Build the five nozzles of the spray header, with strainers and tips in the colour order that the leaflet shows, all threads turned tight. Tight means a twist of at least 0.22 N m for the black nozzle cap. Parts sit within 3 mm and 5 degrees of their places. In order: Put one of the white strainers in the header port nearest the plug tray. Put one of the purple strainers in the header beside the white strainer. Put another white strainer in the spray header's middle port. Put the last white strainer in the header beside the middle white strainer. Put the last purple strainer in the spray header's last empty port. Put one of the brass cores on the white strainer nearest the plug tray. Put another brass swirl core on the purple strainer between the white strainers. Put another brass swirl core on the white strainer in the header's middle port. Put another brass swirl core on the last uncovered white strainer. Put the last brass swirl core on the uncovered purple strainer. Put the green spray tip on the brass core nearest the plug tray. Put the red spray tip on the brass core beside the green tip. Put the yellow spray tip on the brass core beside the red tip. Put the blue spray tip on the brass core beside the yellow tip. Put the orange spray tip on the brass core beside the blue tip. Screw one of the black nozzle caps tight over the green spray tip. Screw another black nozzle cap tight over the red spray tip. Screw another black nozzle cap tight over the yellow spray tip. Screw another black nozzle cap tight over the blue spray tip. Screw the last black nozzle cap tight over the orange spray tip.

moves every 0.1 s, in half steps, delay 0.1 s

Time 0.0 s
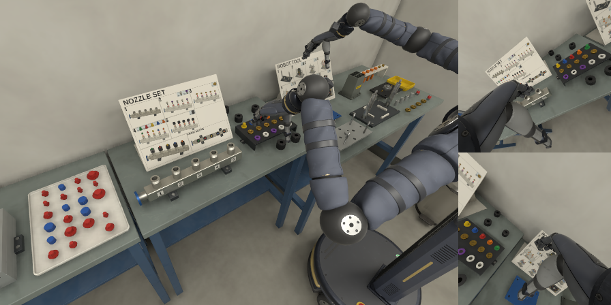C544 R592608501500600500436500577096t515488623i521606624m504606625r487607622l472604602e683585497 L536622402500600500564500423096t515512623i521394624m504394625r487393622l472396602e562619318

hold
R500504500 L500504500
R500516500e500516500 L500516500e500516500
R500532500e500534500 L500532500e500534500
R500546500e500544500 L500546500e500544500
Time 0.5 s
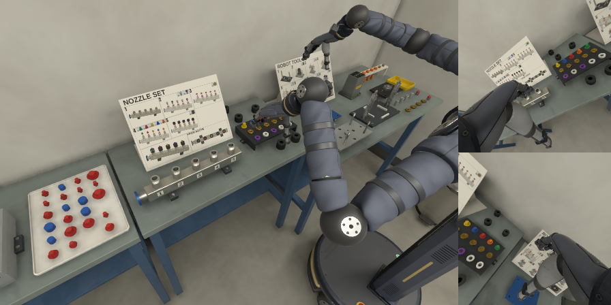C544 R592612501500600500436500577096t515488623i521606624m504606625r487607622l472604602e683588497 L536626402500600500564500423096t515512623i521394624m504394625r487393622l472396602e563622318

R500554500e502548502 L500554500e504548496
R500548500e502546500 L500548500e502546498
R502542500e500544500 L502542500e500544500
R502542500e500544500 L502542500e500542500
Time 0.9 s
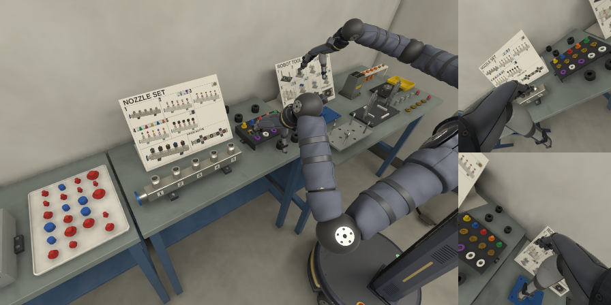C544 R592622501500600500436500577096t515488623i521606624m504606625r487607622l472604602e683598497 L536636402500600500564500423096t515512623i521394624m504394625r487393622l472396602e563632317

R500544500e500542500 L500542500e500542500
R500540500e500540500 L500540500e500542500
R500540500e500540500 L500540500e500542500
R500534500e498538500 L500534500e498538502
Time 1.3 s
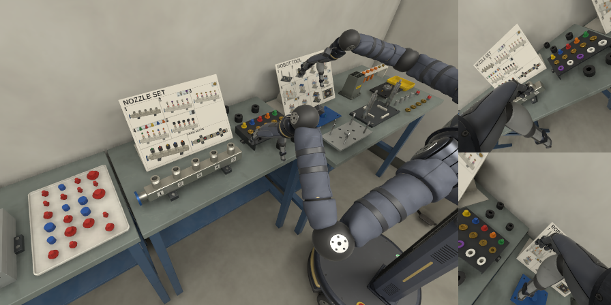C544 R592631501500600500436500577096t515488623i521606624m504606625r487607622l472604602e683607497 L536646402500600500564500423096t515512623i521394624m504394625r487393622l472396602e563641317

R500520500e498528498 L500520500e494526504
hold
hold
hold
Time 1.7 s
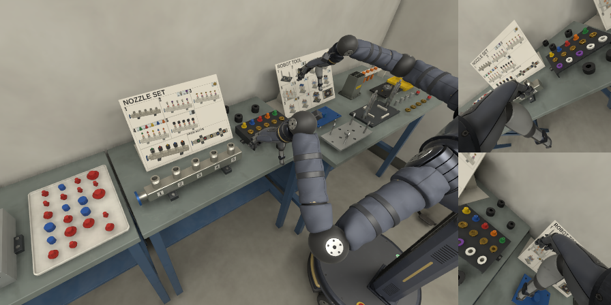C544 R591634501500600500436500577096t515488623i521606624m504606625r487607622l472604602e683611497 L536648402500600500564500423096t515512623i521394624m504394625r487393622l472396602e562644318

hold
hold
B500500502
B500500507
B500500515
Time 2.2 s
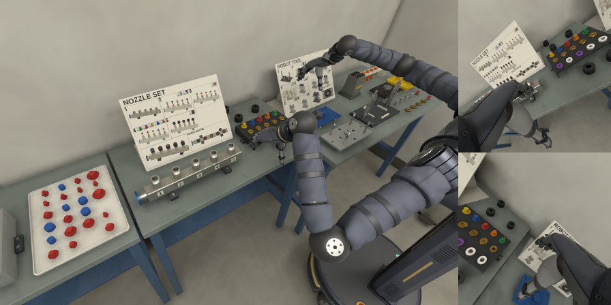C544 R591634501500600500436500577096t515488623i521606624m504606625r487607622l472604602e682611497 L536648402500600500564500423096t515512623i521394624m504394625r487393622l472396602e563644317

B500500524
L500500496 B500500532
R498500498 B500500539
B500500546
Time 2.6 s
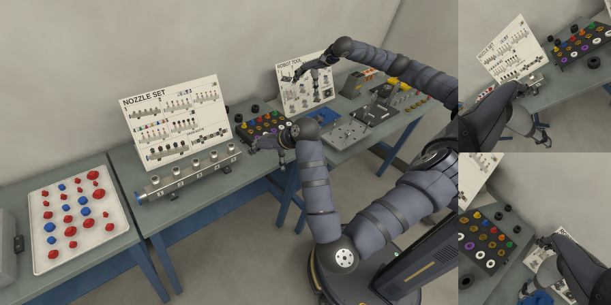C544 R582634493500600500430500572096t515488623i521606624m504606625r487607622l472604602e671611496 L534648390500600500570500428096t515512623i521394624m504394625r487393622l472396602e568644306

R500500498 B500500553
L500500498 B500500560
B500500565
R500498498 B500500570
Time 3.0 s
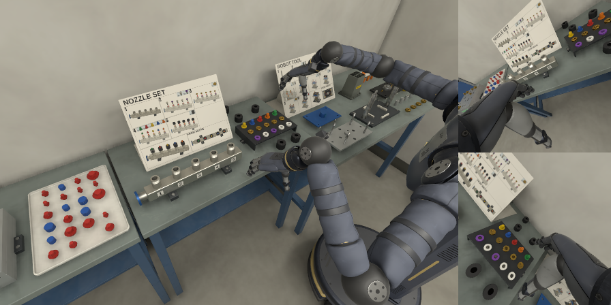C544 R563634474500600500420500560096t515488623i521606624m504606625r487607622l472604602e650611492 L533648365500600500580500440096t515512623i521394624m504394625r487393622l472396602e582644287

R500498498 B500500574
B500500578
R500500498 L502500498 B500500581
B500500583
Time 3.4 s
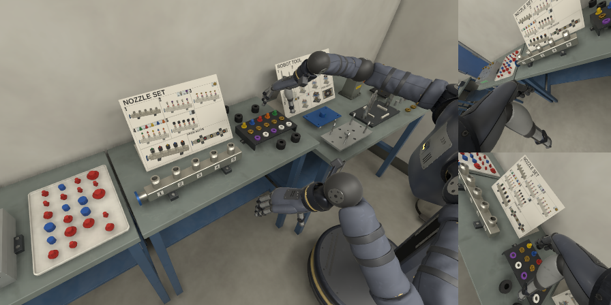C544 R544634445500600500408500540096t515488623i521606624m504606625r487607622l472604602e624610481 L539648331500600500592500460096t515512623i521394624m504394625r487393622l472396602e604644265

B500500584
B500500585
B500500585
B500500585
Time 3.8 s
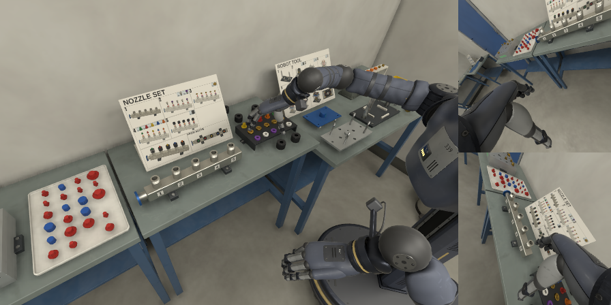C544 R531634407500600500401500516096t515488623i521606624m504606625r487607622l472604602e599610462 L554648296500600500599500484096t515512623i521394624m504394625r487393622l472396602e634644248

B500500583
B500500580
B500500576
L500500502 B500500572
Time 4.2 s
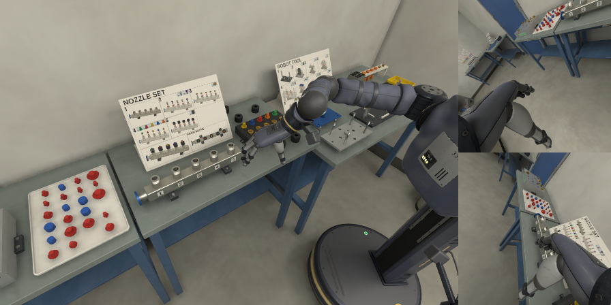C544 R527634368500600500400500492096t515488623i521606624m504606625r487607622l472604602e581610439 L577648266500600500600500508096t515512623i521394624m504394625r487393622l472396602e665644239

B500500568
B500500563
R500500502 B500500556
B500500549
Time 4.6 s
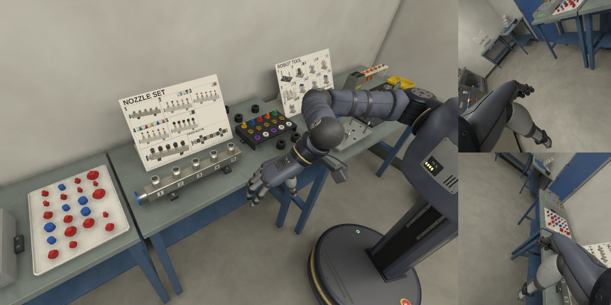C544 R531634337500600500404500473096t515488623i521606624m504606625r487607622l472604602e570610418 L600648247500600500596500527096t515512623i521394624m504394625r487393622l472396602e690644238

L498498502 B500500543
B500500536
R500500502 L498500502 B500500528
R498500504 B500500520
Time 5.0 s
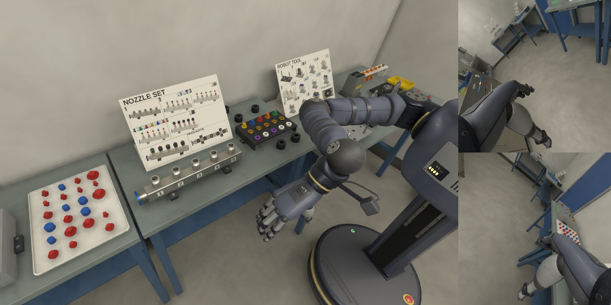C544 R537634319500600500408500461096t515488623i521606624m504606625r487607622l472604602e566610405 L615648238500600500592500539096t515512623i521394624m504394625r487393622l472396602e705644239

B500500512
L498498502 B501500504
R500500502 B505500500
B512500499
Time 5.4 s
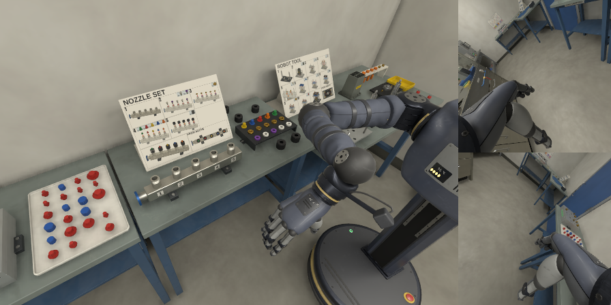C544 R538634315500600500409500459096t515488623i521606624m504606625r487607622l472604602e565611402 L619648236500600500591500541096t515512623i521394624m504394625r487393622l472396602e707644239

B521500499
B529500499
B536500500
B543500500
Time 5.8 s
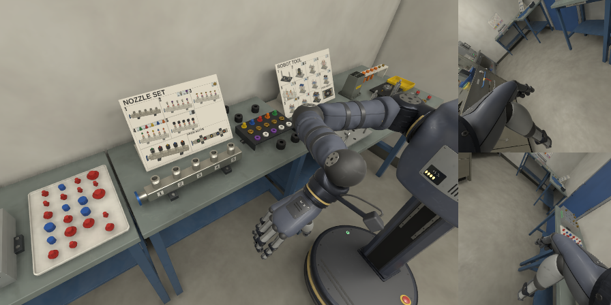C544 R529634311500600500409500459096t515488623i521606624m504606625r487607622l472604602e554611398 L610648232500600500591500541096t515512623i521394624m504394625r487393622l472396602e696644234

B550500500
B556500499
B560500499
B565500500
